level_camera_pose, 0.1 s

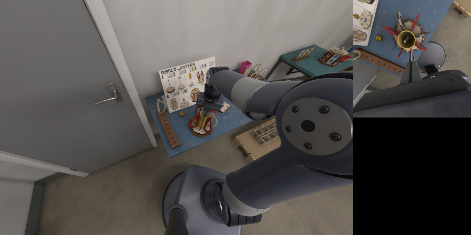R 147 493 351, 0 100 -1, 94 0 -35, 4. Base. Camera 716, 0 83 56, 100 0 0
R537623338500600499594500465004 B500500500

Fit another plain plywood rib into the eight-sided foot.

R537632339500600500594500466000
